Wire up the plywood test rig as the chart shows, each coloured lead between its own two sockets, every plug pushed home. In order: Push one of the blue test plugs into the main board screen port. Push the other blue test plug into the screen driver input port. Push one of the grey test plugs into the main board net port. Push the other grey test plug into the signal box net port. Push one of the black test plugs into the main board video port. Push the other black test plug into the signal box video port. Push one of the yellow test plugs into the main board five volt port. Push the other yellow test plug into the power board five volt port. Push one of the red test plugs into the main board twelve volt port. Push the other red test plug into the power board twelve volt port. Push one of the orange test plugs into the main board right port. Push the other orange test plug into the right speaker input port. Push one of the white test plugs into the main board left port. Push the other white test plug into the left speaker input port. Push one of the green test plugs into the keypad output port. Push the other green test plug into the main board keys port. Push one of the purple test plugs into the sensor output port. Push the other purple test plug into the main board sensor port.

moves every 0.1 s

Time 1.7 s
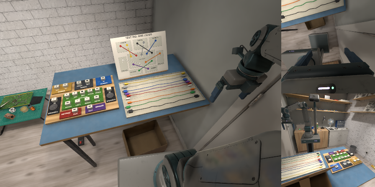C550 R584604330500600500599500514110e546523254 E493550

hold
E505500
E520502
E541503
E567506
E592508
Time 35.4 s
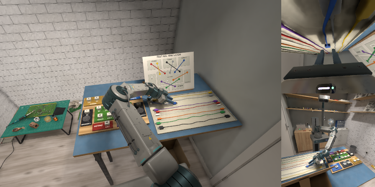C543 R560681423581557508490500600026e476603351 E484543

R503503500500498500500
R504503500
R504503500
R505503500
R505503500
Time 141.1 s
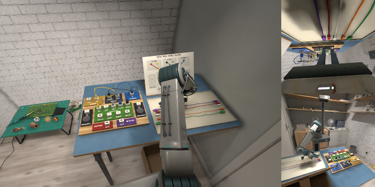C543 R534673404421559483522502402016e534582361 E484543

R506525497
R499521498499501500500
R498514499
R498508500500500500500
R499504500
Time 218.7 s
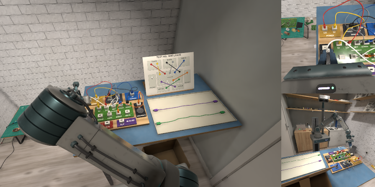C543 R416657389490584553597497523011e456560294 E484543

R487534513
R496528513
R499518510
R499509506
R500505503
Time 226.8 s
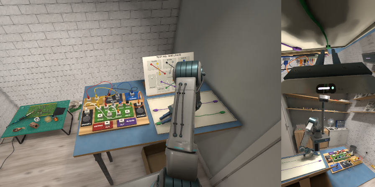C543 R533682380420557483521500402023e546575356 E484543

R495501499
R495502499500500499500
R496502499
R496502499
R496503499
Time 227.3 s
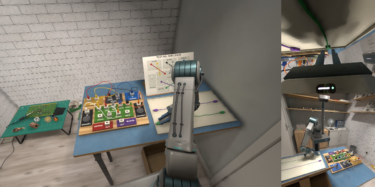C543 R531683379420558483521500402023e545574356 E484543

R496503499
R496503499
R497504499
R498505500
R499505500
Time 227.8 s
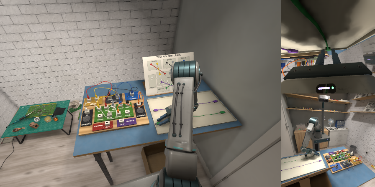C543 R529685379420558483521500402023e544575357 E484543

R500505500
R500505500
R500504500
R500500500
hold
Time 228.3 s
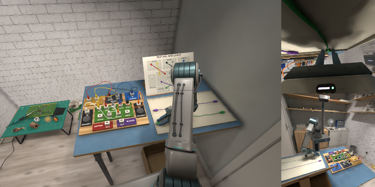C543 R529686379420557483521500402023e545576357 E484543

hold
R500500499
hold
hold
R500500500500500500477
hold
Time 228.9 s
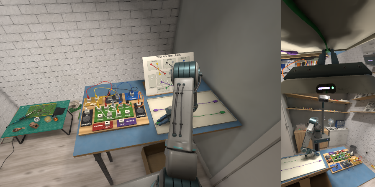C543 R529686379420558483521500402016e545576357 E484543

hold
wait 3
R500489500502498498500
R499479499505495497500
R493472498509492494500
R487473497512490492500
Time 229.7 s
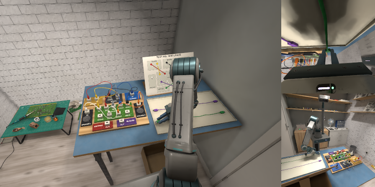C543 R528679378424562482527506404016e541568353 E484543

R481478496513489491500
R479484495513489492500
R478487495513488492500
R477487496513488491500
R476487496513489491500
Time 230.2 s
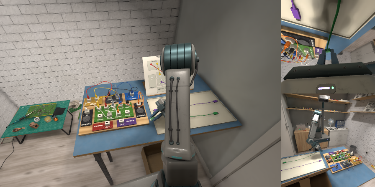C543 R517670376438577485548522415016e529552341 E484543

R477489496513489491500
R477490495513489491500
R476491496513489491500
R475492496513489491500
R475494496513489491500
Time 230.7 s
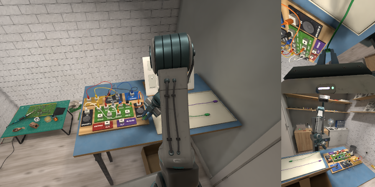C543 R505665373454589495568531433016e520541328 E484543

R475495496513489491500
R475496496513489492500
R474497496513489492500
R474498496513489491500
R474498496513489491500
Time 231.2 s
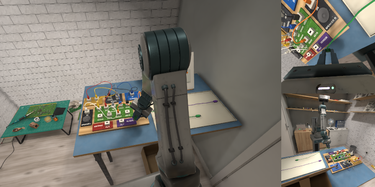C543 R491663371468594509584533457016e513535317 E484543

R474499496513489491500
R474500496513489491500
R473500497513489491500
R473500497513489492500
R473500496513488492500
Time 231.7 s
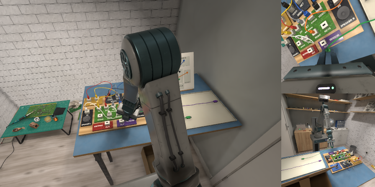C543 R479663369479595524594527480016e506534309 E484543

R473501496514489491500
R473501496514489491500
R472500497513489491500
R472500497513489491500
R470500497514489491500
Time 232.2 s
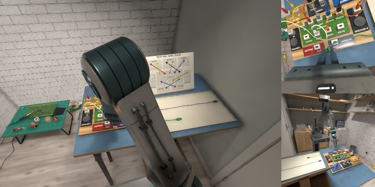C543 R463664367486588545599512507016e489536300 E484543

R469502499513489492500e466513480
R470507506510492494500e469516491
R474513513506495496500
R482515513
R492514510
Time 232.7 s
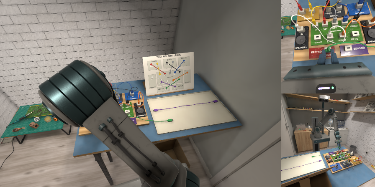C543 R449668370489582556598500520016e474544296 E484543

R499509506
R500505504
hold
hold
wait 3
R501501500
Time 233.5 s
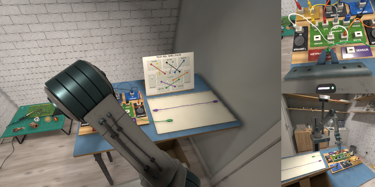C543 R449671372488582556598500520016e473546300 E484543

R501504500
R501506500499499500500
R500506500
R500505500
R500505499
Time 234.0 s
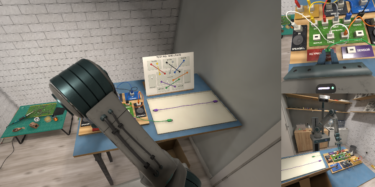C543 R449673372488582556598501521016e473547303 E484543

R500506499
R500508500
R501510500
R501510500
R500511500
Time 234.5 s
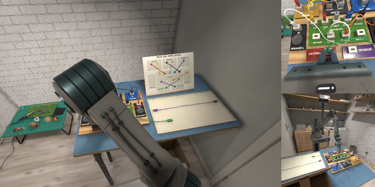C543 R449675372487582556598501521016e473548305 E484543

R501508499
hold
R501506499
R500504499
R500502500
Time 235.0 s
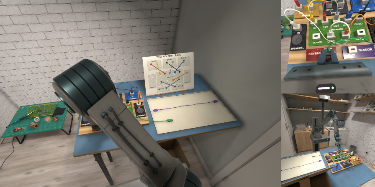C543 R449675372487582557598501521016e473548305 E484543

R501501500
hold
hold
R501501499500500500510
hold
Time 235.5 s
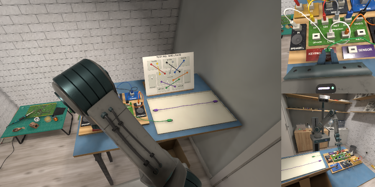C543 R449675372487582556598501521024e473548305 E484543

hold
hold
R500494499499500499500
R501484496
R504472492498498497497
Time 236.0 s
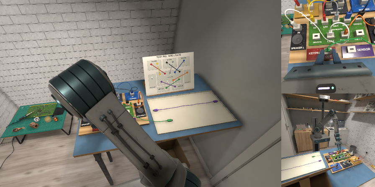C543 R449673371488583555598500521026e473546301 E484543

R509463490497496495500
R513463491495494493500
R521473495493492490500e500494467
R529484500491490488500e502496487
R534492505490490487500e502498500
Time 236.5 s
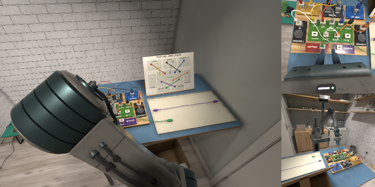C543 R458658368494589545593489534023e474541283 E484543

R532495505490489487500e500500506
R532496504491489486500e500501508
R532496504491489486500
R532496505491490487500
R532497505491490487500
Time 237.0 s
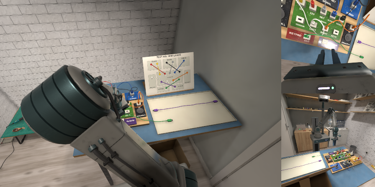C543 R475655370509595530580475555023e475541287 E484543

R532497505491489487500
R532498504491489487500
R532499505491490487500
R532501505491490486500
R532502505490489486500e491512514
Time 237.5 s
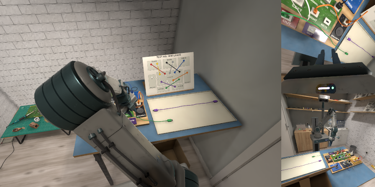C543 R492655373527595518561469573023e474544294 E484543

R532503505490489487500e490513515
R532503505491490487500e491512516
R532504506491490487500e491513516
R531506506491489487500
R531508506491489487500
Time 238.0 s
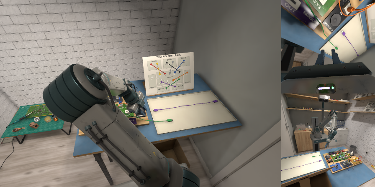C543 R509657376546588509537471588023e469550303 E484543

R531508505491489487500
R531509506491489487500
R530509506491489487500
R530510506491489487500
R529510506491489487500
